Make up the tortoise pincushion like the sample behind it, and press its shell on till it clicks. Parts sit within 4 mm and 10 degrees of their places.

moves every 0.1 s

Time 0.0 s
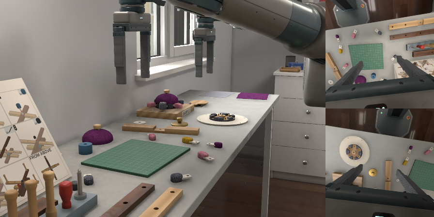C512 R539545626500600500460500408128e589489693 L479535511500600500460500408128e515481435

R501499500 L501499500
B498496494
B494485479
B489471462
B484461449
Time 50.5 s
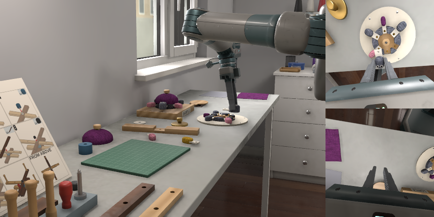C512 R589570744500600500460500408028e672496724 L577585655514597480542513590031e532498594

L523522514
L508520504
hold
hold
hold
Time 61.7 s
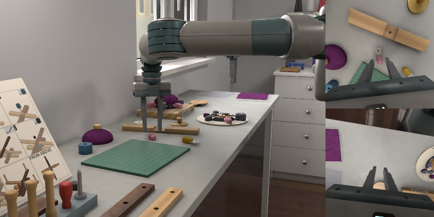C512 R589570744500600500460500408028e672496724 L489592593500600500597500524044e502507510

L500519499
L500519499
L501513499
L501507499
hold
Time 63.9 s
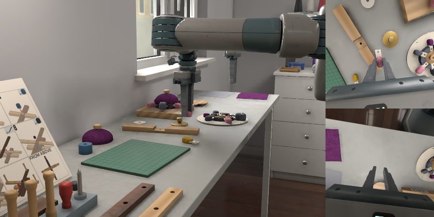C512 R589570744500600500460500408028e672496724 L525584626500600500555501584022e504504544

L554499548501464500500e519499561
L554499548501464500500
L554500548501464500500
L554499549501464500500
L553500549501464500500
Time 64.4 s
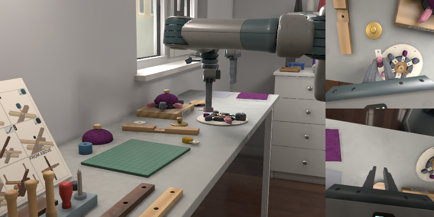C512 R589570744500600500460500408028e672496724 L548585647500600500504500600022e514504570

L553500549501464500500
L554500548501465500500
L554500548501466500500
L553503547501473500500
L549508544501480500500
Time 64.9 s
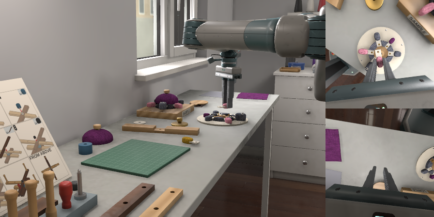C512 R589570744500600500460500408028e672496724 L571585669500600499455501589022e532506594

L534517530501489500500
L518524515
L505520504
hold
L500502498
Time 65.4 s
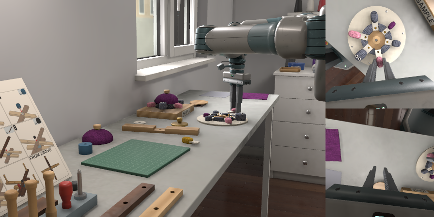C512 R589570744500600500460500408028e672496724 L580593677500600500446500584022e541511602

hold
hold
L501501499502500496500
L502502499504500493500
L501502499504500493500
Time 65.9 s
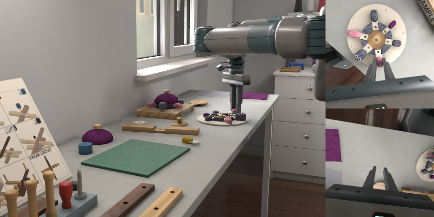C512 R589570744500600500460500408028e672496724 L581594677504600502446500584022e539513601

L501500499503500496500
hold
hold
hold
L501501500
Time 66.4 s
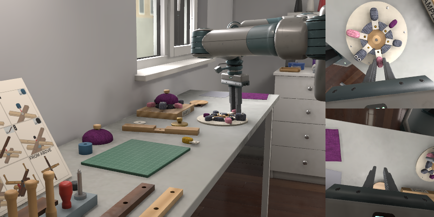C512 R589570744500600500460500408028e672496724 L581594677507600504446500584022e537514599

L501502500
L501504500
L501506500
L501510500502500499500
L501512500
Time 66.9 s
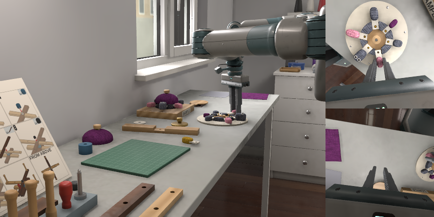C512 R589569744500600500460500408028e672496724 L581595677506600504446500584023e538514600

hold
hold
hold
L501500500
L501494499
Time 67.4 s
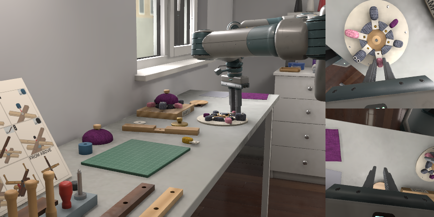C512 R589570744500600500460500408028e672496724 L581596677507600505446500584022e538515599

L501492499504500495500
L500492499506500491500
L500495498508500488500
L500497499509500486500
L501498500509500486500
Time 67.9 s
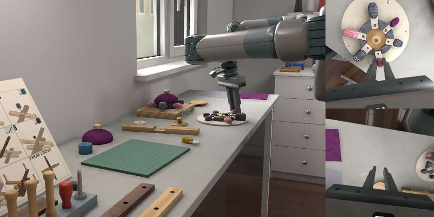C512 R589569744500600500460500408028e672496724 L581594677521597514446500584022e531519592

L501498500508500487500
L501498499506500491500
hold
hold
hold
hold
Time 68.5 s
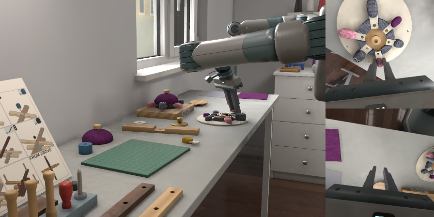C512 R589570744500600500460500408028e672496724 L581594677531593520446500584022e526524586

L500500499499500501500
L500501499
L501503499
L501505498
L501509498
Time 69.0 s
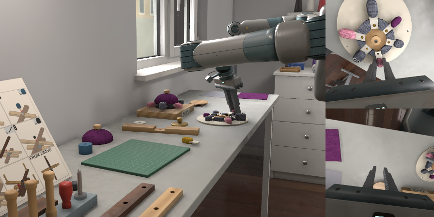C512 R589569744500600500460500408028e672496724 L581594677529594519446500584022e527524587

L501512498
L501512498
hold
L501505499
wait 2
L501500499500500500500
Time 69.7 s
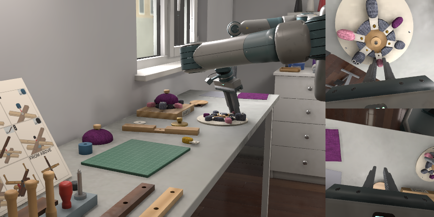C512 R589570744500600500460500408028e672496724 L581596677530594519446500584022e527525587

L501495499
L500492499502500495500
L500491498504500490500
L499492497505500486500
L499494497506500485500
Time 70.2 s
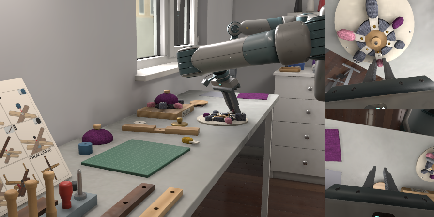C512 R589569744500600500460500408028e672496724 L581594677540589522447503584022e525528583

L499496498504500489500
hold
hold
L501499499
hold
hold
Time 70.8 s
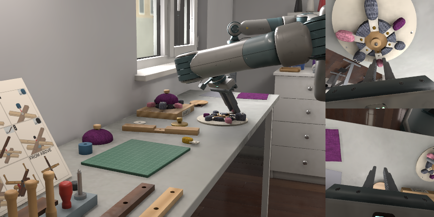C512 R589570744500600500460500408028e672496724 L581593677546585525447505585022e523532579

hold
L501499499
L501500499
L501501499
L501503498500499499500
L500504498
L500506498
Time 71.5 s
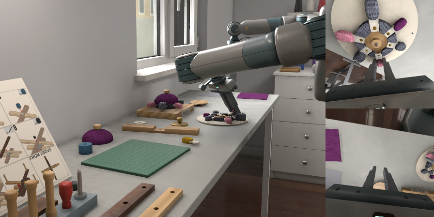C512 R589570744500600500460500408028e672496724 L581594677547585525446505584022e523533579

L500507499
L501507499
hold
hold
L501502499500500500513
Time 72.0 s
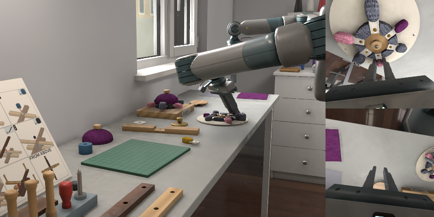C512 R589569744500600500460500408028e672496724 L581596677547585525446505584022e523534579

hold
hold
hold
L500494501
L500480501
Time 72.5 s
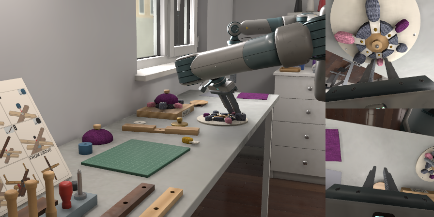C512 R589570744500600500460500408028e672496724 L581595677547585525446505584035e523534579

L491467495500500501500
L476462483
L458469471498498502500
L445481463496496503500
L437491459494494504521
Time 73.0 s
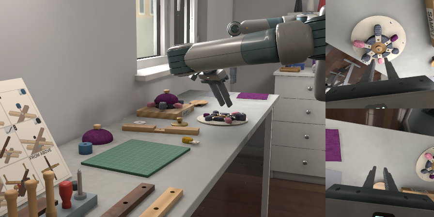C512 R589569744500600500460500408028e672496724 L566583668544587524443506582036e516526571

L435496457492493504500
L434497457492492505500
L434497457492492506500
L433497456492492506500
L433497456492492506500
